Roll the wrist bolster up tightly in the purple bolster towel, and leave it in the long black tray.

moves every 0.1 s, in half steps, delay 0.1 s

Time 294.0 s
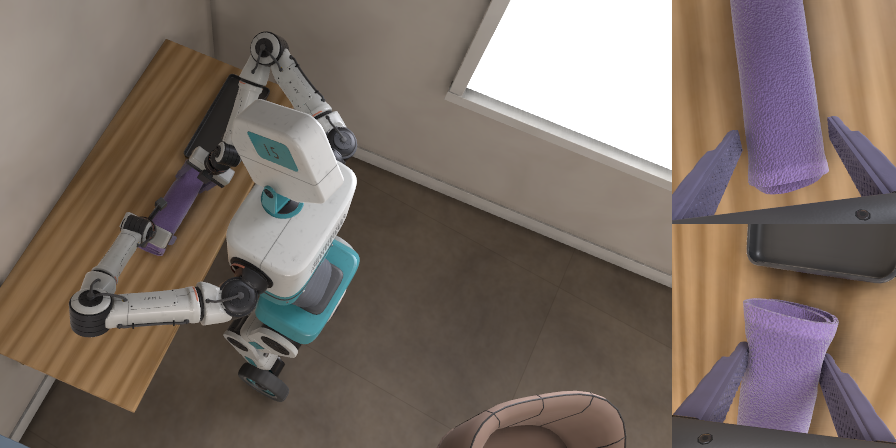C565 R441956483453588509582547466070e497851532 L424952439501592538591515462090e413853349

R502500499498498494500e507506506 L497514510523502530500e507586454
Re508514510 L495510509518502523500e509566468
L496506506510500513500
L497502503504500505500
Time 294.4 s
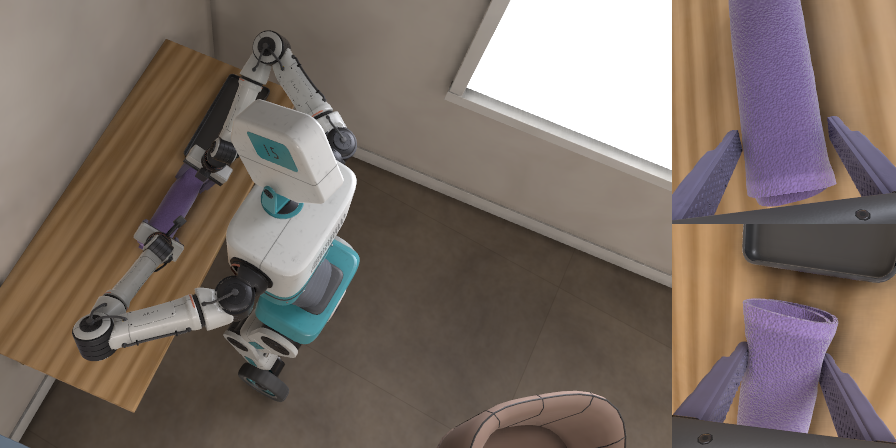C565 R442956483457590506584542466070e499852533 L425956441483583553585540465090e414869340

hold
hold
L500502500500500500460
L500502500500500500460
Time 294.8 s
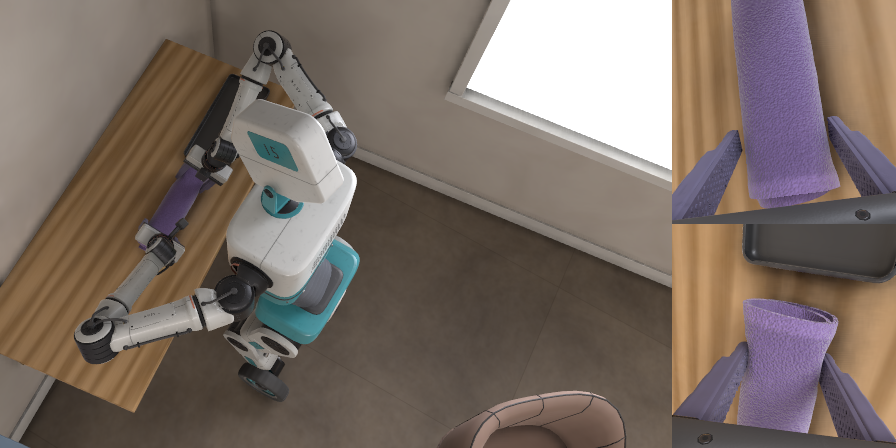C565 R442956483457590506584542466070e499852533 L424956441482582555584542466090e414871339

L500500500500500500460
hold
L500500500500500500460
L500500500500500500490
